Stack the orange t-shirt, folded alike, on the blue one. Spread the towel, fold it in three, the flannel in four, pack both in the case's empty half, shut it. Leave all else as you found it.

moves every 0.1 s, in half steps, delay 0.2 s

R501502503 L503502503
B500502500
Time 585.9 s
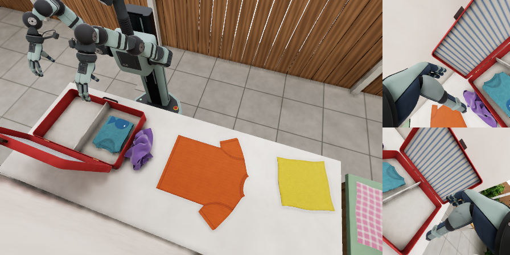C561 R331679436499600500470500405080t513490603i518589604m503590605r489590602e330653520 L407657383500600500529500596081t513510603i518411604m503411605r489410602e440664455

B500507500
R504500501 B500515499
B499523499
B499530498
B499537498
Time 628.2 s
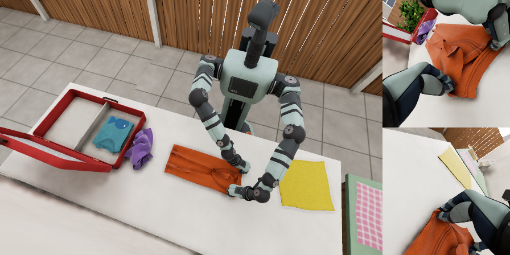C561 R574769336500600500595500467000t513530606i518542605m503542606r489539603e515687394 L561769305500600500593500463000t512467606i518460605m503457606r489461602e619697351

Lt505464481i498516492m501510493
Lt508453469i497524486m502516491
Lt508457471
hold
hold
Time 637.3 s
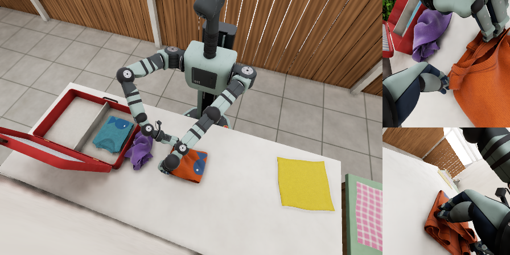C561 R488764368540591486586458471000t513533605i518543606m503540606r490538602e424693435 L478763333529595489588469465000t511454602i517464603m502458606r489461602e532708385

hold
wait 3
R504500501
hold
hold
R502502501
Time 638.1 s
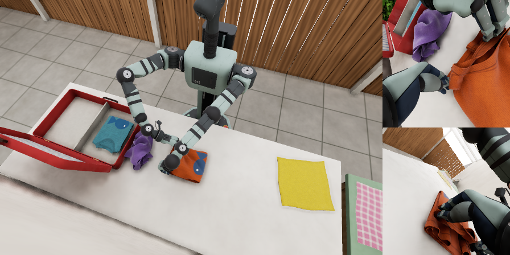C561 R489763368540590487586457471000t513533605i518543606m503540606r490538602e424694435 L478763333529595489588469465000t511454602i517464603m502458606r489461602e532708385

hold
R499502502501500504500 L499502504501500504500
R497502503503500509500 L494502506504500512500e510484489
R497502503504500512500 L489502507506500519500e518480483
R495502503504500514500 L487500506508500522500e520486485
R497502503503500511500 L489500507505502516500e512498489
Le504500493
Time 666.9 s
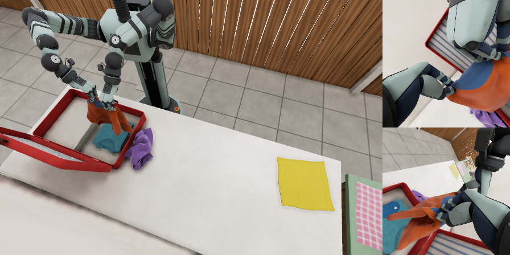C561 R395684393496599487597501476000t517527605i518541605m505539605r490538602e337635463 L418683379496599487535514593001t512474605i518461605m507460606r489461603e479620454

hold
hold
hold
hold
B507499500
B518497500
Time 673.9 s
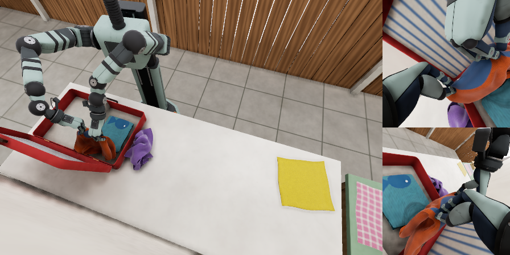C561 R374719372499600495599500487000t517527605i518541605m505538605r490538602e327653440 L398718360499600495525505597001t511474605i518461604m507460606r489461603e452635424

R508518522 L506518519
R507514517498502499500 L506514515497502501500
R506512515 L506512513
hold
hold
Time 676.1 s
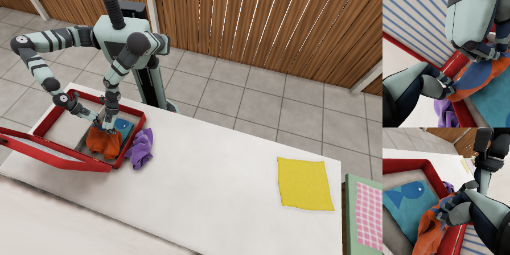C561 R380735391498600493598501479000t517527605i518541605m505538605r490538602e316657446 L404735378498600494532507594001t511474605i518461604m507460606r489461603e455637422

R511528531 L509530530503502499500
R509528530503502499500 L509528528503502499500
R511528531 L509528528
R511528529503502499500 L511530531503500499500
R511528529 L509530528503502499500
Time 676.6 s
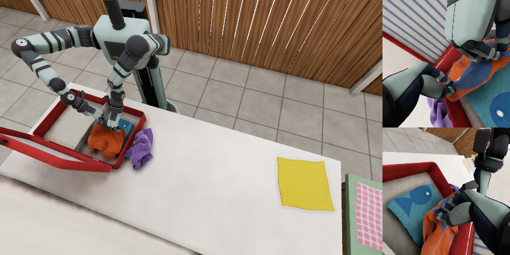C561 R383742399499600495597500478000t517527605i518541605m505538605r490538602e313661446 L406742385498600495534505594001t512474605i518461604m507460606r489461603e453639420

R509530528503502499500 L509530528503502499500
R509530528 L508530526
R509530528 L510532527503500499500
R508530528502500501500 L510532527
R509532528504502499500 L508530526503502499500
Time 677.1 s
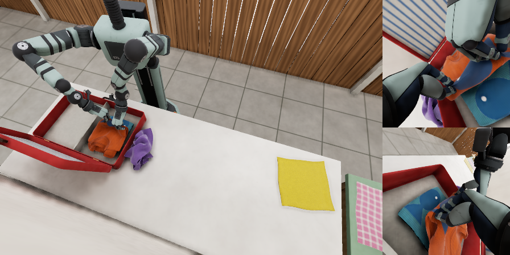C561 R385749406499600497597500477000t517527605i518541605m505538605r490538602e312665446 L408749392499600497535503594001t512474605i518461604m507460606r489461603e450643419

R510532527 L508532526
R509530524 L507530523502502501500
R508526522502500501500 L508528522
R507520517503500499500 L507522517503500499500
R506516513 L504516512503500499500
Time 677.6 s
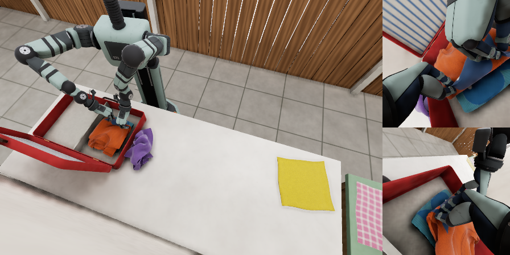C561 R387757413500600499597500476000t517527605i518541605m505538605r490538602e313669444 L410757398500600499536501593001t512474605i518461604m507460606r489461603e447648416

L502508507
R501504504
hold
hold
R499502502i498485493 L503504505
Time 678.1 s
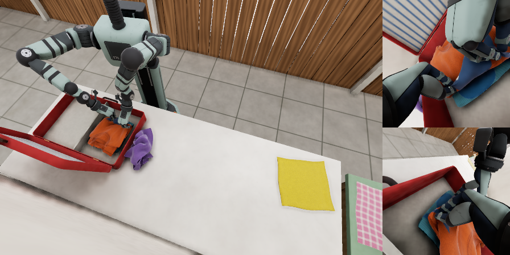C561 R388759415500600500597500476000t517527605i518541605m505538605r490538602e312671444 L410759400500600500536500593001t512474605i518461604m507460606r489461603e447649416

R497502503t498517494i499493497m498500499r499505501 L504504508t503481493i499505497m497501497r499495500
R494502504t497503498i500508500m498512500r499512501 L504502508t502496498i500490501m497491500r499488501
R494500504t496493499i500517501m499518500r499519501 L504502508t501506500i500481502m498482500r500481500
R493500502t496490500i500519500m499521501r500518500 L504502508t501510500i500480500m499484500
R493500502t498489501i500516499m500515500 L504502508t500512500i500483499m499483499r501492499
R495500503t499494501i500507500m500507500r501506499 L504500508t500506500i500493499m499488499r501494500
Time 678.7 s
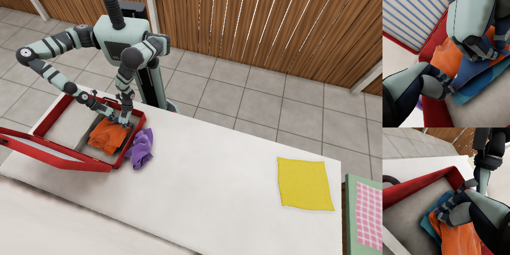C561 R387759415500600500597500476012t514526604i518551606m504551605r489552603e311671445 L411759402500600500536500593013t513475604i518449606m504448605r489448603e446649416

R495500503t500498500 L504500508t500501500i500498500m499491499r500496500
R495502503i500499500 L504500508
R495498503500502500500m500499500r500501500 L502498507m500500501
R495476503500510500500 L503478503500504500500i500501500m500504501
R496454501500518500500e484476524 L504454499500508500500m500505501
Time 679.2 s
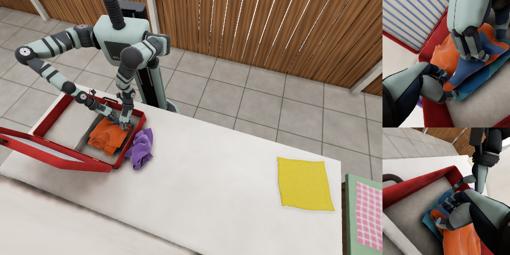C561 R385759415500600500597500476030t513518604i518561605m504561605r490561602e310670446 L412759403500600500536500593033t512482604i517439605m503434604r489439602e446649417

R494442498500528500500e482472528 L506440496500512500500m500504500
R491440495499534502500e484468528 L507440492500512500500
R488446492499536502500 L506446487500512500500
R486454491500538500500 L505454485500512500500
R482458490500538500500 L505458485500512500500e559478513
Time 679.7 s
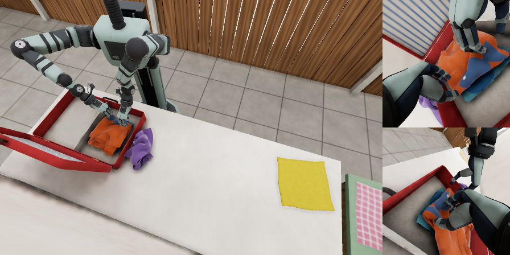C561 R383746414500600500589500455030t513518604i518561605m504560605r490561602e306663453 L413747402500600500544500590030t513482604i517439605m503439605r489439602e457637421

R481462487500536500500 L508462482500510500500e555484512
R479466487500536500500 L507466479499508502500
R477470486500536500500 L508470477499508502500
R474476483500536500500 L506474475500508500500
R472480482502538501500 L507478473500508500500
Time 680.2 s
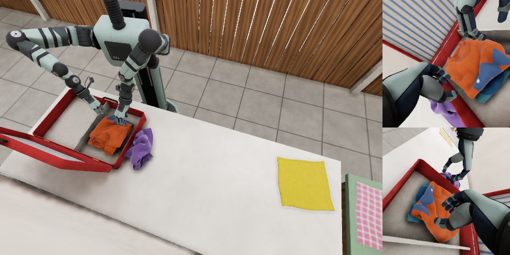C561 R377736411500600500569500428030t513518604i518561605m504560605r490561602e305657459 L414736397500600500552500585030t513482604i517439605m503439605r489439602e470633424

R474486483502534501500 L508486475500506500500
R476490484500530500500 L508492475500504500500
R479496487500524500500 L506496481
R484500492499518502500 L503498486500502500500
R491502495
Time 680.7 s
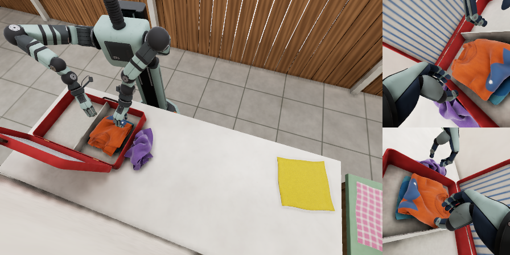C561 R371731406500600500545500411030t513518604i518561605m504560605r490561602e306652460 L416732390500600500557500582030t513482604i517439605m503439605r489439602e476633425

L503502499
R501502503500500500500
hold
R500502500500502500500 L498502499
R497508489500510500500 L491510489
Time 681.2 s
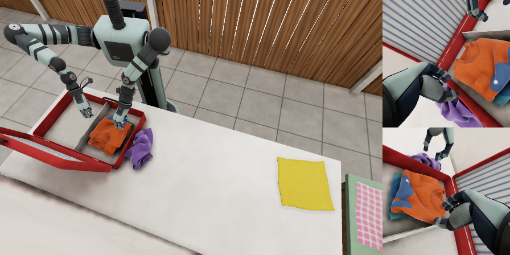C561 R369732405500600500539500408030t513518604i518561605m504560605r490561602e306652460 L416732388500600500557500582030t513482604i517439605m503439605r489439602e477633425

R497518478500518500500 L484518478500498500500
R494528466500524500500 L477528467
R494536460500530500500 L473536461500496500500
R494542460500532500500 L471542461
R493544464500528500500e529522457 L474544464
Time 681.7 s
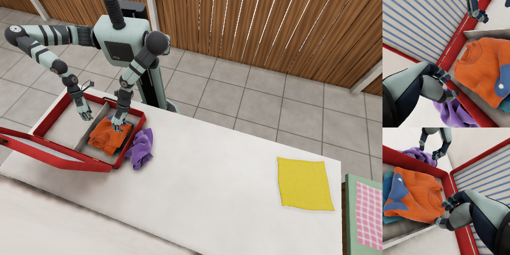C561 R368735400500600500526500404030t513518604i518561605m504560605r490561602e311653453 L412736383500600500556499583030t513482604i517439605m503439605r489439602e471638420

R494546468500526500500e523528461 L479544470497498501500
R494548473500524500500 L481546475
R496550475500520500500 L482550477
R495550477500518500500 L485550480
R496554482498516499500 L488554485
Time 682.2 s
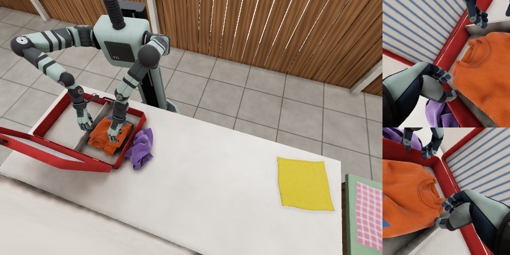C561 R366747391500600501502501400030t513518604i518561605m504560605r490561602e318659443 L406747374500600500555500584030t513482604i517439605m503439605r489439602e462648413

R496556486497512501500 L491556490
R498556493499508502500 L495554496
R499548497 L499546497
R499540502 L502536501
R499532504 L503528503
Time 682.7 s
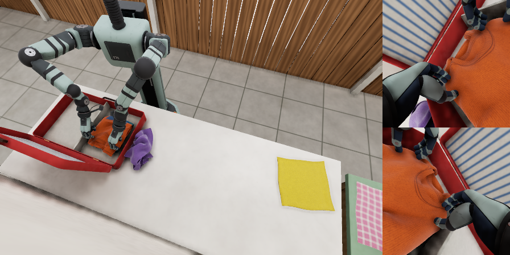C561 R365761387500600500491500400030t513518604i518561605m504560605r490561602e322668437 L403761371500600500555500584030t513482604i517439605m503439605r489439602e458659409

R498532506 L501530503r500501500
R499532504t501501500r500499500 L502528501503500499500t501494500i500504500m500502500r500504500
Rt502508499i500498500m500499500r500495500 L503528503t502487498i500507499m501504500r500505500
Rt503516497i500494499m500497499 Lt503480495i500511498m501505499
Rt504523494i500490498m500495499 Lt503483496i500509498r500503500
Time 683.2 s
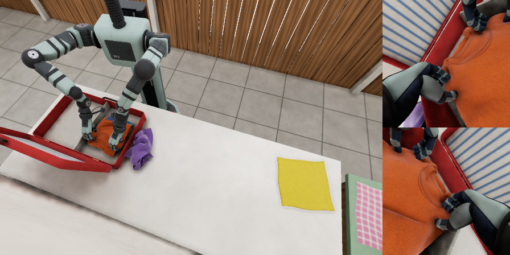C561 R365762386500600497491497400030t510517604i517559604m504559604r490561602e323669437 L403762370500600499554501584029t511481604i517440605m503440605r489441602e457660409

Rt504520495i500491499r500498500 Lt503489498i500506499r500503500
Rt504512497i500493500m500497500r500498500 Lt502497500i500503500m500501500
Rt504503500i500495501r500497500 Lt502500501i500501500r500502500
Rt503498502i500497501m500499501 Lt502501501i500501500
Rt503497502i500498501r500497500 Lt502502501r500501500
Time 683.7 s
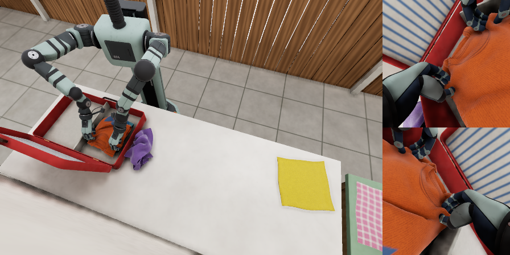C561 R365762385500600497491497400013t510530601i517556604m503556604r490555602e322669437 L403762370499600499554502584017t511473602i517444605m504443604r489446602e457660409

Rt503497502 Lt502503502i500500501m500500501
Rt503496502i500499501r500498500 Lt502504502i500499501
R499518510t503495502i500500501m500500501r500498500 L505516504
R499506510 L505504504r500501500
R499504508r500498500 L503502503i501500500
Ri500499500m500499500 Lt501503501m500501500r500502500
R501506509 Li500501500
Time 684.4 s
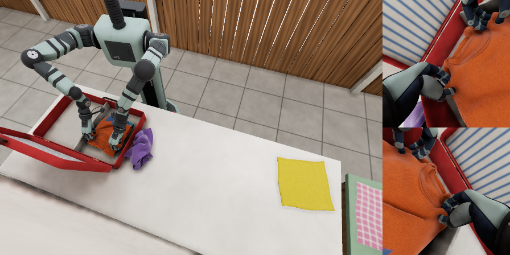C561 R365761386500600499491498400016t511527604i517556605m503555605r490551602e322668437 L403761370500600500554501584018t512474603i517444605m504443605r489448602e458659409

Rm500499500
hold
Rt501499500m500499500 Lt501501500
R499508508t502506498i500495499m500497499 L504506506t501495499i500504499m500503499
R501508511t503514496i500491498m500495499 L506508508t502487497i500508498m500505499
R501508511t503520493i500487496m500494498e492508504 L506506508t503481493i499512496m500507498
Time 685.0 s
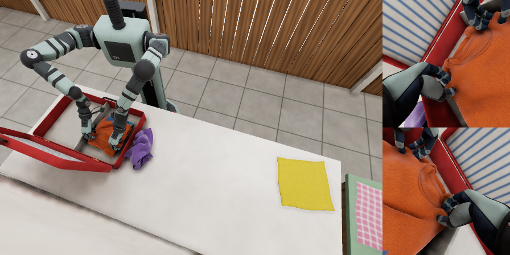C561 R365761386500600499491499400017t511525604i518556605m504554605r490550602e322667437 L403761370500600500554500584018t512474604i518445605m504444605r489449602e458659409

R501508511m500495498r500499500e492508504 L506506508i499512496r500501500
R501508511i499491497m500495498r500498500 L506506508t502487495i500510497m500505499r500502500
R503506511i499491497 L506504508m500504499
R502506513t501511495m500494498r500498500 L508504509m500504499r500502500
R500506513i500490497r500498500 L507506511t501489495i499511497m500505499r500502500
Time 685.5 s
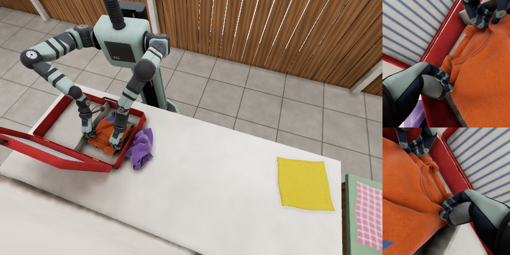C561 R365762388500600499491499400002t514536601i517550604m503551604r490549602e322668438 L404762372500600500554501584002t514464601i518450604m504449604r489450602e458658410

R500506513 L507506511t501488495r500502500
R500506513t501511495 L507506511r500502500
R500508513t501512495i499489497m501494498r500498500 L508506509t501487494i499512496m500505498r500502500
R501508511 L508506509t501486494r500502500
R501508511 Lm500505498
